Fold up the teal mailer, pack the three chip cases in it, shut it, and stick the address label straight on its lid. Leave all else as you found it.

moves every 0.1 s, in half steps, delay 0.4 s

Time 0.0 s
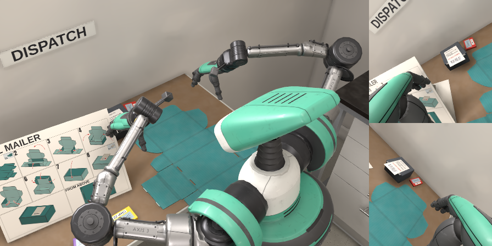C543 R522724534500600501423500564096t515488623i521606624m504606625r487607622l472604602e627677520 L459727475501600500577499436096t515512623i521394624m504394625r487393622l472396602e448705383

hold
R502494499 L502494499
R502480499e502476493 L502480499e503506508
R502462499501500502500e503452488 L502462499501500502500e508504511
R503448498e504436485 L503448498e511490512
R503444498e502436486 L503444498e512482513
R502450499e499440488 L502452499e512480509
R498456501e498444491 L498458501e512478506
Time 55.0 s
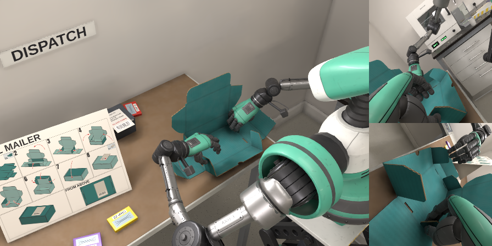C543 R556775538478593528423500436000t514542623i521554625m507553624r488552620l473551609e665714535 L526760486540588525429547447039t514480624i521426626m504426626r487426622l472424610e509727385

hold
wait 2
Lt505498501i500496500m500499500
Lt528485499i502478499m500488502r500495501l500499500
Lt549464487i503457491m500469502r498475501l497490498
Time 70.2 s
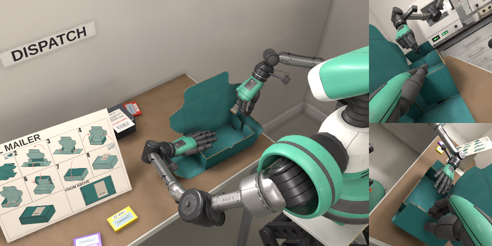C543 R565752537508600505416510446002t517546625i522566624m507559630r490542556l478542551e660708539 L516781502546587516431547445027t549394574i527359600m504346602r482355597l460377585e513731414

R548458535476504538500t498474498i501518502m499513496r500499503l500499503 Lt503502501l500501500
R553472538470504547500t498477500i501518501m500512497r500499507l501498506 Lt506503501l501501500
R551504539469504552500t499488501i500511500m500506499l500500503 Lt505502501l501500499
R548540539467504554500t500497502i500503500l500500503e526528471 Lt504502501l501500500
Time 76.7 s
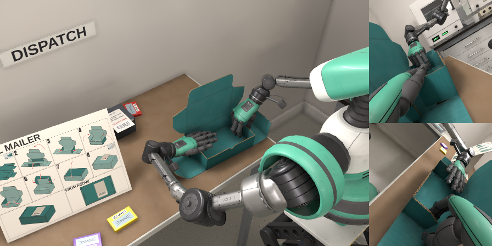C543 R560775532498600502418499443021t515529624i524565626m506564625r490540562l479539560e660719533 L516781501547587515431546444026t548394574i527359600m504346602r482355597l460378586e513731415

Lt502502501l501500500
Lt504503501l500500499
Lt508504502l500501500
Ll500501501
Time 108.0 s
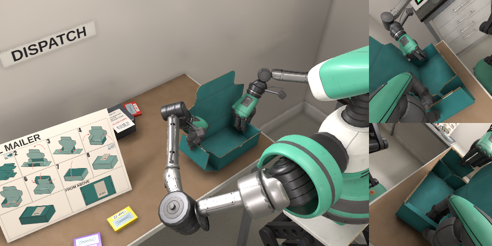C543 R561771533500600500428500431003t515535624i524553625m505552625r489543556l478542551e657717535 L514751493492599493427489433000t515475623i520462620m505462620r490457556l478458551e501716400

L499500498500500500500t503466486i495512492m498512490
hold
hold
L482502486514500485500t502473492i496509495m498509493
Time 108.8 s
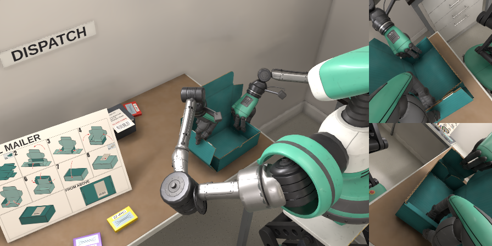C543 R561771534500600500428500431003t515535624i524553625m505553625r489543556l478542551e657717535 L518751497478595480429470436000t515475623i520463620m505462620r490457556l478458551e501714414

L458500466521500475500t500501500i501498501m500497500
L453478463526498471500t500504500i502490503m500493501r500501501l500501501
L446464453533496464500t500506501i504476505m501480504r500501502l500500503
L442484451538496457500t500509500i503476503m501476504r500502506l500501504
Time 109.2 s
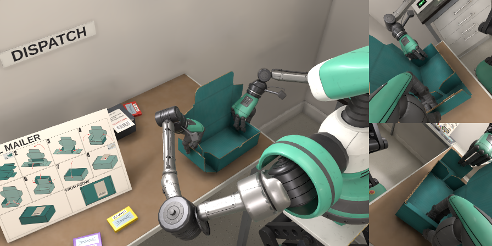C543 R561771533500600500428500431003t515535624i524553625m505552625r489543556l478542551e657717535 L510753489498600498426497432001t515478624i520462620m505461620r490457556l478458551e501716396

Ri494478488m500483490 L443520453543498454500t500507501i501480502m501475504r500501504l501503504e523526471
L449562458543498454500t500503500i500485500m501483502r500502507l501502505
L460590465540498456500t500499500l501500503
Rm499484491 L485608486531500465500t500496500i500493500m500496500r500501504l500499503
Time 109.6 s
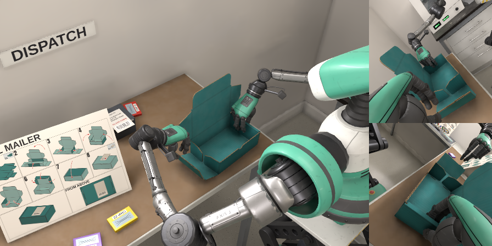C543 R561771533500600500428500431003t515535623i524553625m505553625r489543556l478542551e657717535 L501749482519596518430526434013t515481623i523452624m505453621r490458557l478459552e502716383

L508608504522502476500t500495500m500498500r500500502l501500502
L515570511511502487500t500495500
hold
hold
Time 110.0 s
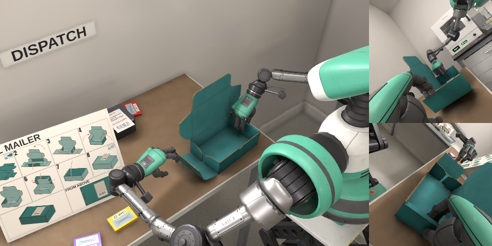C543 R561771533500600500428500431003t515535623i523553625m506553625r489543556l478542551e657717535 L490761473549572549449569449043t515486624i524428625m506427625r490460564l478460558e508725382

hold
hold
L501500502500500500500
L517496503500498500500
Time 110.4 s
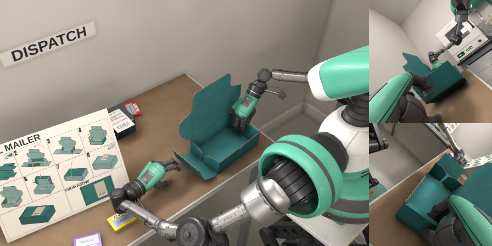C543 R561771533500600500428500431003t514535623i523553625m505553625r489543556l478542551e657717535 L492772474554564554455577455040t515481624i524426625m506426625r490460566l479461559e512732393

L548488507500492500500
L562480514500490500500e523506433
L556476526e515502459
L542480534502498499500e509504488
L535490534t500500501
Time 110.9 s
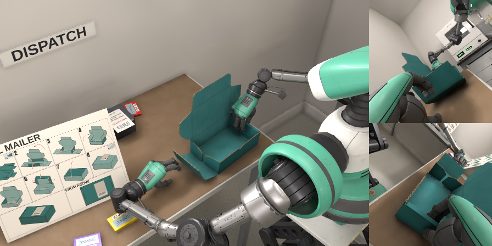C543 R561771533500600500428500431003t514535623i523553625m505553625r489543556l478542551e657717535 L493772475554564554455576454040t515481624i524426625m506426625r490460566l479461559e513732391

L530498528
L524504522
L520502520505500496500
L520498520512500489500
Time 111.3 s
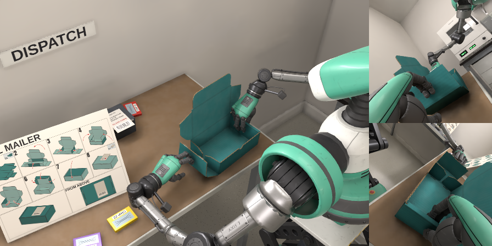C543 R561771533500600500428500431003t514535623i523553625m505553625r489543556l478542551e657717535 L505767480552565556457576452039t515481624i524426625m506426625r490460566l479461559e516734383

L525492524505500494500
L528486529487500512500m500499501
L532480534468500531500
L533478535460500540500m500500501e453450487
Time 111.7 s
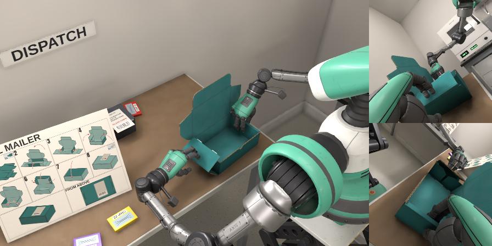C543 R561771533500600500428500431003t514535623i523553625m505553625r489543556l478542551e657717535 L510767485553563557458578454040t515481625i524426625m506426624r490460566l479461559e518736384

L536484536457500539500m500500501e448446503
L536492536458500538500
L534502532460500537500
L527510527460498537500t500498499m500501500
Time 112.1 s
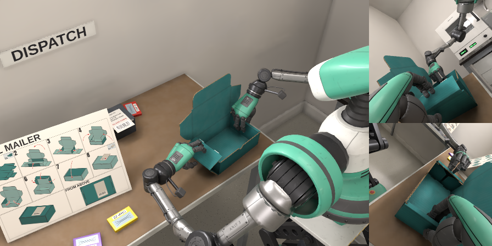C543 R561771533500600500428500431003t514535623i523553625m505553625r489543556l478542551e657717535 L515765489551567555455574451040t515481625i524426625m506426625r490460566l479461559e516734384

L521516522460498537500
L513520515463500534500t499498499
L507516510473500527500
Lm500501500
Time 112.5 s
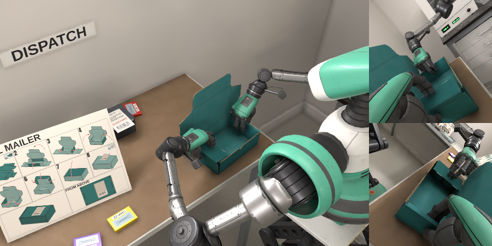C543 R561771533500600500428500431003t514535623i523553625m505553625r489543556l478542551e657717535 L521764496528591530438541433041t515482625i524426625m506425626r490460566l479461559e507725389

Lt500496500i500502500m500502500
Lt501491499i500504499m500504498r500500498l500500498
Lt501488498i499505499m500506498r500500497
L499502498500502500500t502478495i499509498m500511496l500500497
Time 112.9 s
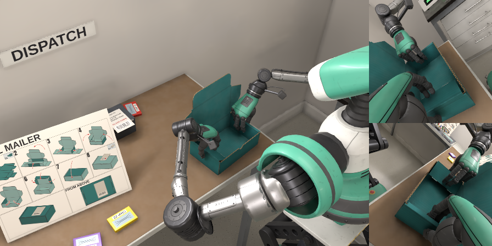C543 R561771533500600500428500431003t514535623i523553625m505553625r489543556l478542551e657717535 L524767499501600501432502426042t515483624i524426625m506426626r490460566l479461559e503721400

L498500497500506500500t503465489i498514497m499516495r500500497
L498500497500508500500t504458484i498517495m499518494r500500497l501499498
L499498498500510500500m499512496l501499498
L502498499500510497500t504464484i499513496m500512497r500500497l501499498
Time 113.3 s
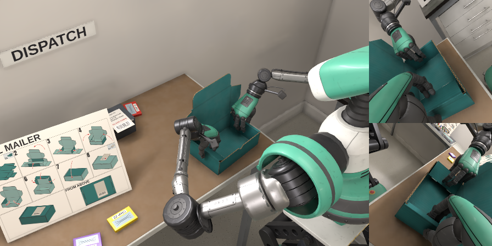C543 R561771533500600500428500431003t514535623i523553625m505553625r489543556l478542551e657717535 L524768499500600500433500426040t515482624i524428625m506426625r490460565l479461559e503721401

L500498497500508497500t504467485i499514496m500513496l500500498
L498506497t503471488i499513496m500512496r500499497l500500498
L495516494500502500500t501478491i499509497m499508497l500500498
L491524492t499486495i500505498m499504498r500499498l500499498
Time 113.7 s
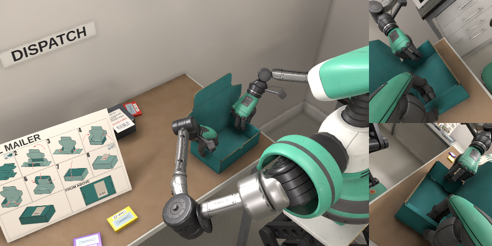C543 R562771534500600500428500431003t514534624i523552625m505552625r489543556l478542551e657717535 L523768497499600500429499430014t516468622i522440622m506439622r490460561l479460555e503721400

L490532490t498494498i500502499m500501500r500499498l500499498
L488538491t498500501i501500500m500499501
L488540491t498503502i500499501m501498502r500499499l500499499
L488532491t501502501i500499501r499498500
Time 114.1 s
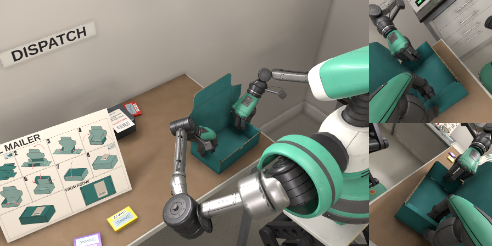C543 R562771534500600500428500431003t514534624i523552625m505553625r489543556l478542551e657717535 L522768497500600500427501432012t517466622i523440624m506439623r490460559l479460553e503721400

Lt501498500i500503500m500503500
Lt501499500i500503500m500503500r500500503l501501501
Lt500501501i500502500m500502500r500501504l501501502
Lt500502501r500502505l501501503
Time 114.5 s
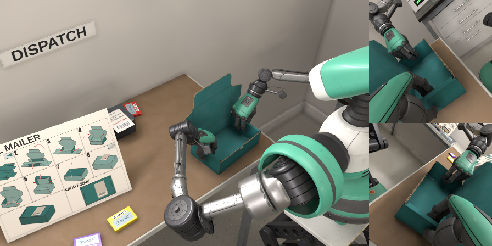C543 R562771534500600500428500431003t514535623i523553625m505553625r489543556l478542551e657717535 L522771496500600502426501433014t514466623i524437624m506437624r490458554l478458551e504722399

Lr500502506l501501504
L490532490t500503500i500498500m500497500r500503509l501502505
L490534490t500503500r500502510
Li500498500m500497500r500502512
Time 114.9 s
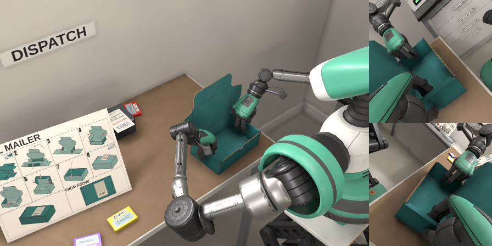C543 R562771533500600500428500431003t514535623i523553625m505553625r489543556l478542551e657717535 L522772496498600502426501433014t515467623i524437625m506438625r490457554l478459551e504722399

Li500499500r500501512l500500502
Lr500501512l500500502
Lm500501500r500500512
L492534493i497508500m497509500r500500512
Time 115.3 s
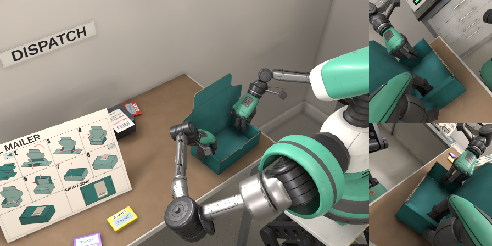C543 R562771533500600500428500431003t514535623i523553625m505553625r489543556l478542551e657717535 L521772496498600503426501433018t515469624i524436625m507436625r490458555l479460555e504722399

Lm497512498
Li496508500m497512498
Li498509499m499515494
Li499510498m500516492
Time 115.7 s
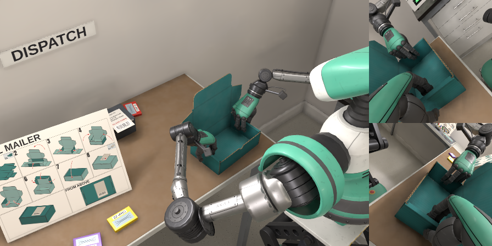C543 R562771533500600500428500431003t514535623i523553625m505553625r489543556l478542551e657717535 L521772496498600504426501433022t515471624i524434625m507434625r490460560l478461558e504722398

Lm502515492
Rt504540478i495477488m500483490 Li499507498
hold
Li499505499
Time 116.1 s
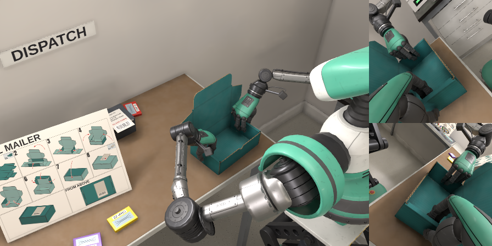C543 R562771533500600500428500431003t514535623i523553625m505553625r489543556l478542551e657717535 L522772496499600504426502433017t515471624i520438626m503439626r490461561l478461559e504722398

Rt504538478i494475486 Lt500496500
hold
hold
hold
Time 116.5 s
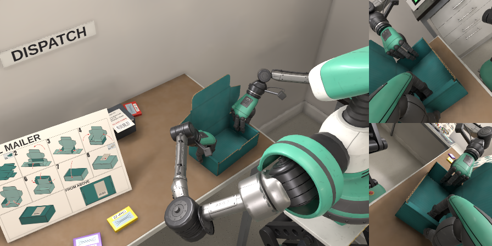C543 R561771533499600499428499430003t514537623i524555626m506555626r489543556l478542551e656717535 L522773496499600502426500433013t515475625i519446625m503448621r490458569l478461559e504722399

L488490487498496497500t501487498i503504499m502495503r500502497
L487468482t503471490i502511495m502502499r500501496l501500499
L486468488t505458481i500519490m501510494l501500497
L490482493502496499500t505458478i497523487m500516490r500501495
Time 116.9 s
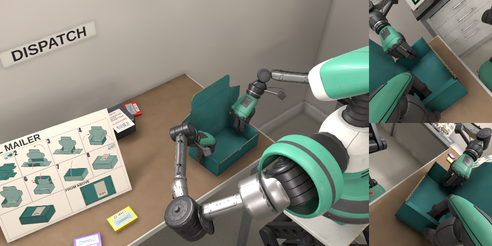C543 R560771533499600499428499431003t514537623i524555626m507555626r489543556l478542551e656717535 L522774496499600501426500433013t515475625i519447625m504448621r490458569l478461559e504722400

L490492497t503459479i496523488m500515491r500501495
Lm500512494l500500498
Lr500502495l500499498
Rt505537479i494474486m498480489 Lm500512493r500502495l500499498
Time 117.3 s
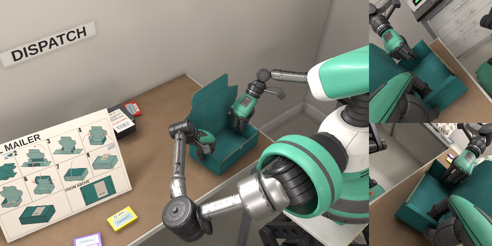C543 R560770533499600499428498431003t514537623i524555625m507555626r489543556l478542551e656717535 L521770494499600499426499433004t517468624i522449624m505449621r489455568l479461557e503721398

Lt503459479l500499498
L489498498
L489506498r500501496l500499498
Rt506537479m499479488 L490516497
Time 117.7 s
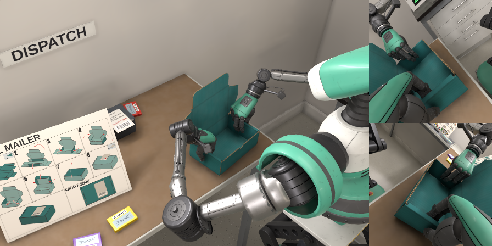C543 R560770533499600499428498431003t514537623i524555625m507555626r489543556l478542551e656717535 L521770494499600499426499433003t517468624i522450624m506451621r489454567l479461555e503721398

L492518496
L492516496
L490516497t503461479m500513491r501501499l500499499
L490520497
